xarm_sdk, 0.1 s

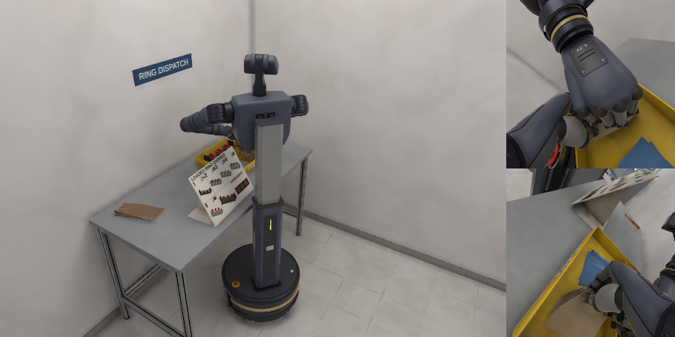R 454 -66 83, 19 -1 -98, -64 76 -13, 0, tips 16 41 125, 16 56 125, 1 50 127, -12 47 122, -28 49 110. L 509 -20 84, 5 -13 -99, -64 76 -13, 0, tips 16 -38 124, 22 -52 126, 3 -52 125, -13 -46 122, -28 -49 109. Base. Camera -1640 539 1246, 82 -24 -51, -29 -96 0
right.set_servo_cartesian([454.0, -66.2, 83.4, -172.4, 7.7, -138.8])
right.set_gripper_position(0)
right.move_thumb(15.8, 40.8, 125.2)
right.move_index(16.1, 56.0, 125.5)
right.move_middle(1.4, 49.8, 126.8)
right.move_ring(-12.3, 47.3, 121.9)
right.move_little(-28.0, 48.9, 109.6)
left.set_servo_cartesian([508.6, -20.3, 84.1, -172.6, -2.4, -140.0])
left.set_gripper_position(0)
left.move_thumb(16.0, -38.2, 124.1)
left.move_index(21.9, -52.0, 126.2)
left.move_middle(2.5, -52.3, 124.9)
left.move_ring(-12.9, -46.5, 122.0)
left.move_little(-28.0, -49.3, 109.4)
base.move(0.0, 0.0, 0.0)

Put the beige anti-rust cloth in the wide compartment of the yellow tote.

right.set_servo_cartesian([446.0, -56.5, 73.2, -171.2, 7.8, -138.6])
right.move_thumb(19.4, 78.4, 105.5)
right.move_index(20.0, 36.4, 117.0)
right.move_middle(4.9, 37.4, 120.0)
right.move_ring(-12.3, 48.0, 121.8)
right.move_little(-27.9, 48.8, 109.6)
left.set_servo_cartesian([500.7, -10.1, 74.4, -171.2, -2.1, -140.1])
left.move_thumb(20.1, -72.9, 106.1)
left.move_index(18.8, -29.5, 115.5)
left.move_middle(5.2, -43.4, 120.5)
left.move_ring(-12.9, -46.4, 122.0)
left.move_little(-27.7, -50.1, 109.4)
